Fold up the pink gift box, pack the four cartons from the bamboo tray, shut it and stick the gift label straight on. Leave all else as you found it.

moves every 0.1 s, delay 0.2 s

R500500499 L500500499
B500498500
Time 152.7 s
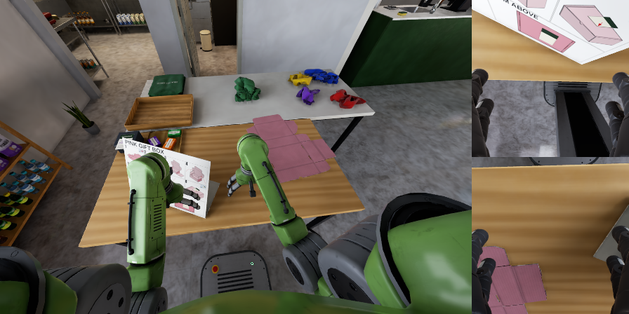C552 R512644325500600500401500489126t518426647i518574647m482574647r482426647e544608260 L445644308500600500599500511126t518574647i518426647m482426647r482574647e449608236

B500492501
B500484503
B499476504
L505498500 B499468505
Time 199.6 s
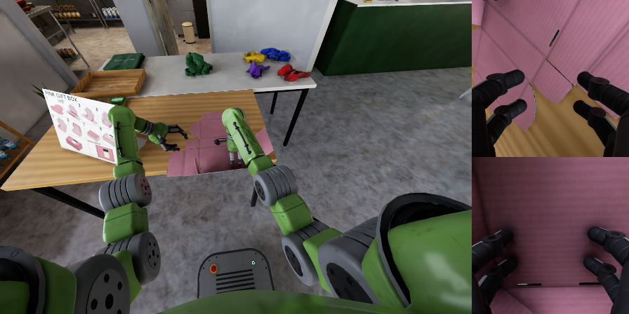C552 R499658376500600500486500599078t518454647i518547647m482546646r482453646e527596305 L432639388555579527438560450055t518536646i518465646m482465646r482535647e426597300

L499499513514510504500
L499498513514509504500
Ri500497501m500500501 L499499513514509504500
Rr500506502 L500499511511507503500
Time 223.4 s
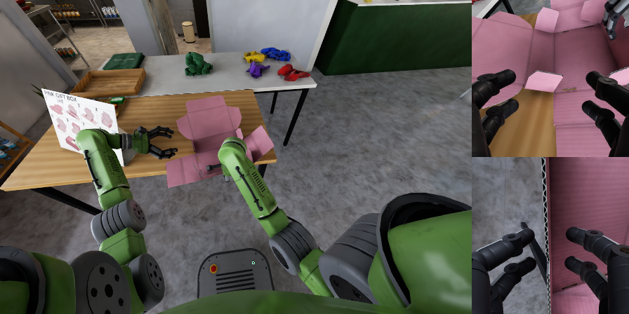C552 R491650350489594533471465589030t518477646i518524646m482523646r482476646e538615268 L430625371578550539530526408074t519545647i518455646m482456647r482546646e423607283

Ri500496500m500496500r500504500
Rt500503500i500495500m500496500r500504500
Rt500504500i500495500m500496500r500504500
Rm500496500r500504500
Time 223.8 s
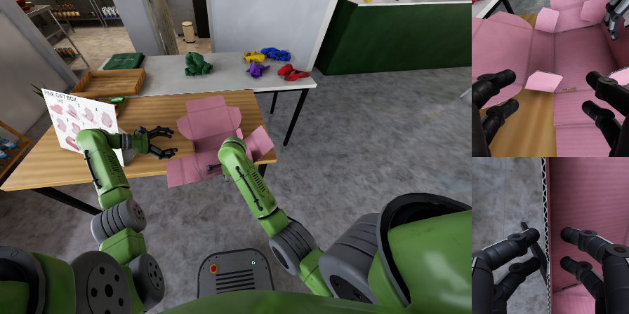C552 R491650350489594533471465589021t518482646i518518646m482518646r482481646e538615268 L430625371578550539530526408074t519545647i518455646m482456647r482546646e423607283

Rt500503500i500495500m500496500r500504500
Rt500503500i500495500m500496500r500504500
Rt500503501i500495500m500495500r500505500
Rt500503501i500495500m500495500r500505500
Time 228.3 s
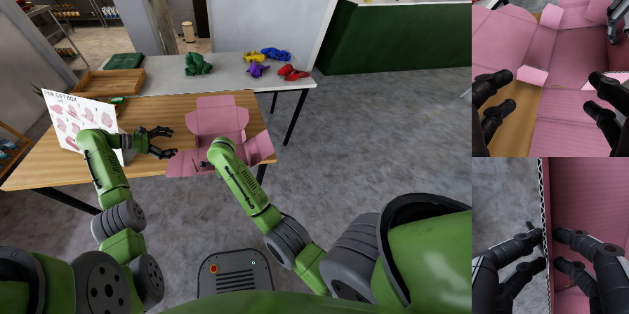C552 R487650351496594534489466593011t518485646i518513646m482513646r482486646e534613271 L430625371578549539530526408079t519548647i518452646m482452647r482547646e423607283

Rt500482500i500520500m500520500r500480500
Rt500483500i500519500m500519500r500481500
hold
Ri500508500
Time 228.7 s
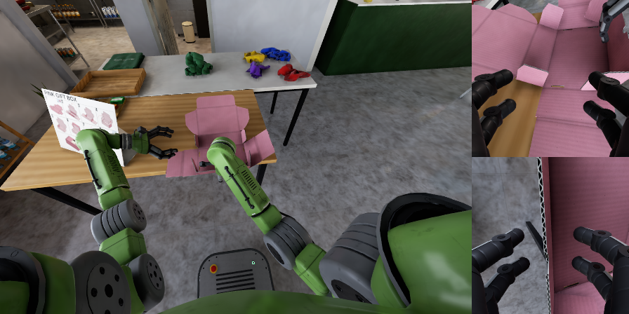C552 R487650351496594534489466593057t518462646i518535647m482535646r482464647e534613271 L430625371578549539530526408079t519548647i518452646m482452647r482547646e423607283

hold
hold
L503500507500500502500
L506503520501501504500
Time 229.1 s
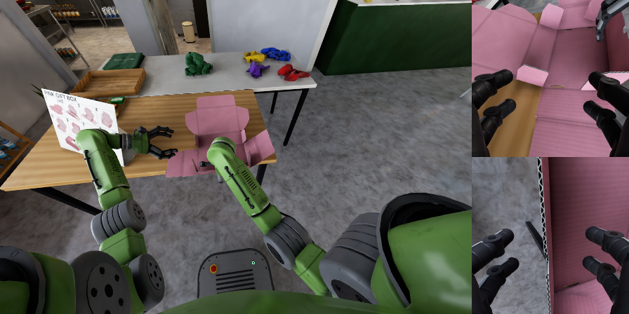C552 R487650351496594534489466593076t518454646i518546647m482545646r482454647e534613271 L430625371578549539530526408079t519548647i518452646m482452647r482547646e423607283

L508505531502502506500
L508506536503502507500
R502492497501500500500 L509506537503501508500
R503478490502499500500 L509505537503501508500
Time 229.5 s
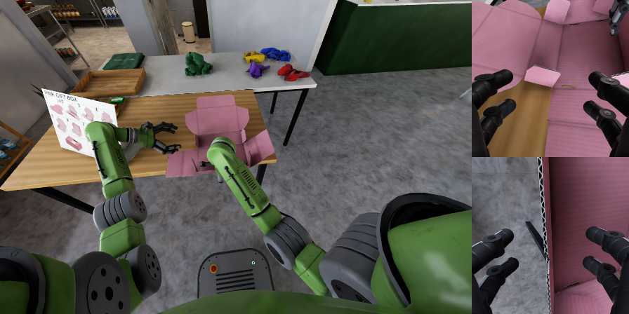C552 R487650351496594534489466593076t518454646i518546647m482545646r482454647e534613271 L432627381576553538526529408079t519548647i518452646m482452647r482547646e422605289

R505469494499498500500 L512503534501500505500
R510469509493498499500e490483522 L517500528497499500500
R514475527488499498500e484479541 L521498519493498494500
R516482539484500498500 L521495508490497490500
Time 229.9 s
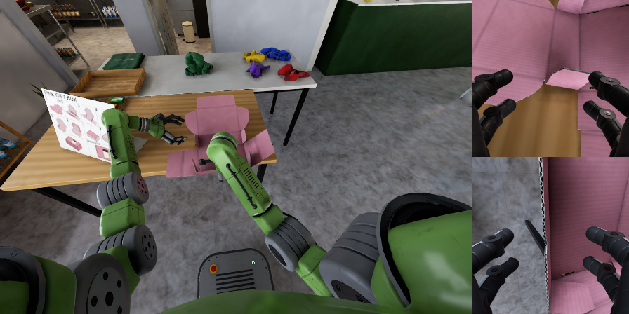C552 R488640350495594533487466593076t518454646i518546647m482546646r482454647e535610270 L436630396572558537522532408079t519548647i518452646m482452647r482547646e422599301

R516490544483500497500 L521492498488496487500
R517498544483500497500 L520491493488496486500
R514511534487500498500 L521493493489496486500
R509530519493500499500 L523497493489496487500
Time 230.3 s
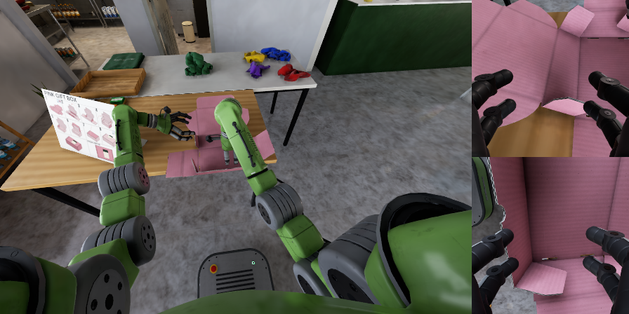C552 R495635365499599510486490599076t518454646i518546647m482546646r482454647e528599289 L445628398579552532530513405079t519548647i518452646m482452647r482547646e424594306

R504545507498500500500 L522506494491498489500
R502548501 L518516496495499494500
R500541499 L514524499
R500530498 L513527500
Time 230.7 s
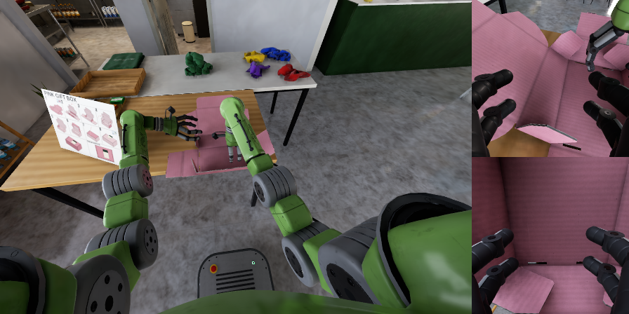C552 R498649373500600499486501599076t518454646i518546647m482546646r482454647e527596303 L454629396586542529534493406079t519548647i518452646m482452647r482547646e426595305

R500520498 L512525500
R500513499 L510522499
R501513497 L508516499
Rm500501501 L504509500
